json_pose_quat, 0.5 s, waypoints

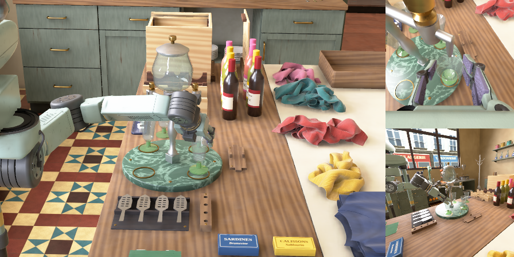R 646 392 146, 19 71 -67, 97 -26 0, 57. Base. Camera 631 -1104 858, 0 91 -42, 100 1 2
{"arm": {"position": [0.646, 0.392, 0.146], "rotation": [0.246, -0.726, -0.557, -0.321], "gripper": 0.057}, "base": [0.000, 0.000, 0.000]}

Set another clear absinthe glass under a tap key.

{"arm": {"position": [0.646, 0.391, 0.145], "rotation": [0.246, -0.726, -0.556, -0.321], "gripper": 0.053}}
